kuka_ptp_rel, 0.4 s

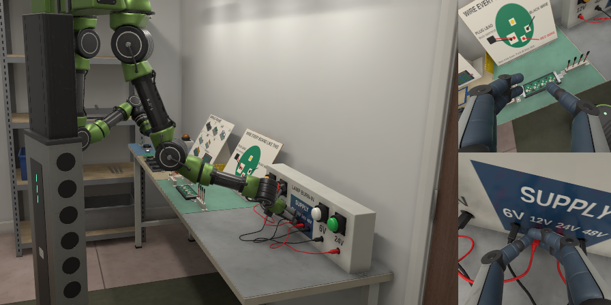R joints 41 14 62 56 -73 13, 597 -482 62, 77 -17 -62, -6 -98 18, 0, tips 0 -11 144, 12 -1 142, -12 13 147. L joints 17 -13 127 49 -111 27, 461 178 250, 69 -32 -65, -63 -70 -32, 35, tips 0 27 146, 12 -26 146, -12 -26 146. Torso joints 726. Base. Camera -643 -1603 692, 62 75 -22, 78 -63 3

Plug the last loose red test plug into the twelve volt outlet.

R: PTP_REL {A1 0.54, A2 -1.98, A3 3.77, A4 -0.52, A5 -1.71, A6 1.21}
R: GRIP(18.6)
R: SET_thumb({thumb_x 0.0, thumb_y -8.8, thumb_z 0.2})
R: SET_index({index_x 0.0, index_y 14.3, index_z 2.6})
R: SET_middle({middle_x 0.0, middle_y 9.5, middle_z -0.6})
L: PTP_REL {A1 0.05, A2 -0.11, A3 0.14, A4 0.02, A5 -0.02, A6 -0.04}
L: GRIP(35.4)
SET_base({forward 0.3, left -0.1, turn_left 0.03})
